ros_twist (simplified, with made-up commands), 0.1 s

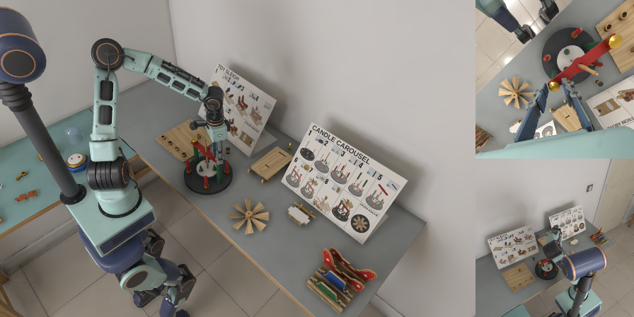R 429 -57 185, 0 -1 -100, 38 93 -1, 36. Base. Camera -143 -784 1148, 47 50 -73, 73 -68 0

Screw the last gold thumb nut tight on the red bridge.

twist: {linear: {x: 0.000, y: -0.002, z: -0.010}, angular: {x: 0.00, y: 0.00, z: 1.40}}
gripper: {position: 0.036}
cmd_vel: {linear: {x: 0.000, y: 0.000}, angular: {z: 0.00}}
